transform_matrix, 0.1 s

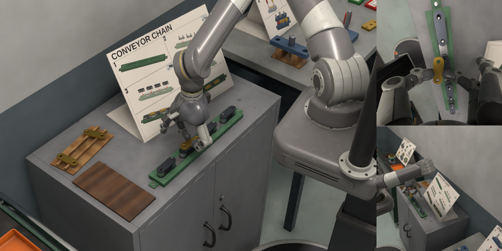R 417 125 79, 1 0 -100, 94 -35 1, 16, tips 0 -23 159, 30 95 177, 0 16 161, -30 95 176. Base. Camera -189 1139 1210, 38 -63 -67, -85 -52 0
matrix: 0.351 0.936 0.007 0.417 0.936 -0.351 0.004 0.125 0.006 0.005 -1.000 0.079; gripper: 0.016; thumb: 0.000 -0.023 0.159; index: 0.030 0.095 0.177; middle: 0.000 0.016 0.161; ring: -0.030 0.095 0.176
base: 0.000 0.000 0.000

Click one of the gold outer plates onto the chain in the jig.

matrix: 0.208 0.978 0.003 0.423 0.978 -0.208 -0.005 0.080 -0.004 0.004 -1.000 0.068; gripper: 0.001; thumb: 0.000 -0.015 0.154; middle: 0.000 0.003 0.154
